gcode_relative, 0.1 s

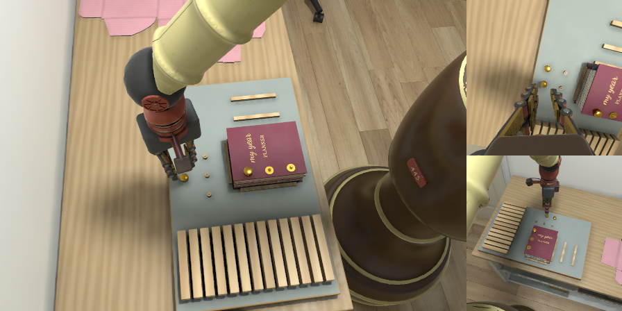R 668 -150 868, -1 0 -100, -100 -9 1, 26. Base. Camera 670 167 1555, -14 -40 -91, -95 30 1

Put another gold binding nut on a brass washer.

G91 G1 X-0.2 Y0.5 Z-11.8 A-0.2 B-0.1 C3.2 S26.3
